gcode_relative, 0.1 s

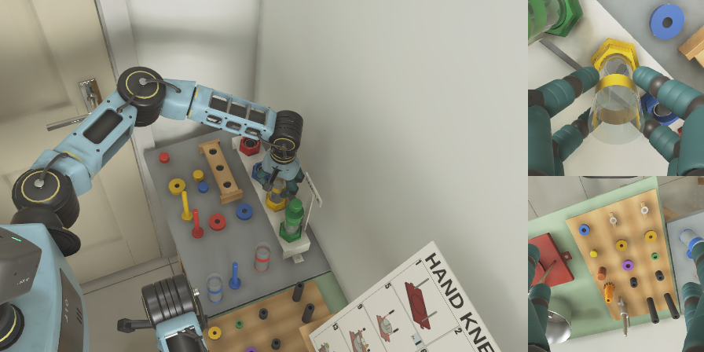R 284 29 282, 0 0 -100, 0 100 0, 112, tips 19 -66 131, 19 66 131, -19 66 131, -19 -66 131. L 513 430 133, 0 0 -100, -87 49 0, 24, tips 19 20 131, 19 -20 131, -19 -18 130, -19 19 131. Base. Camera 359 -248 1308, 9 51 -85, 100 -8 5

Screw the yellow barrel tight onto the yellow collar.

T2 G91 G1 X0.0 Y0.0 Z0.0 A0.0 B0.0 C0.0 S14.3
T2 M100 (thumb) -0.5 -2.5 0.0
T2 M100 (index) 0.0 3.0 0.0
T2 M100 (middle) 0.0 2.9 0.1
T2 M100 (ring) 0.0 -2.6 -0.2
